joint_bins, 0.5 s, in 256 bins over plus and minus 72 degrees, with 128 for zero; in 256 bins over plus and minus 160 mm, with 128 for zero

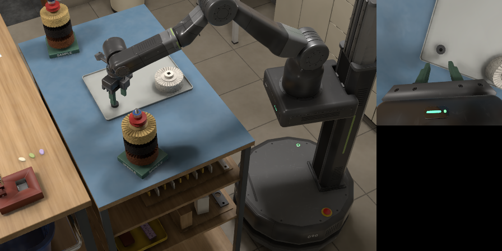R joints -6 59 49 -4 68 -126, 753 -11 77, 7 -7 -100, -73 -69 0, 46. Torso joints 475. Base. Camera 730 1383 1428, -11 -66 -74, -98 18 -2

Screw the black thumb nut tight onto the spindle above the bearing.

134 138 113 135 139 121 106 128 128 128 128
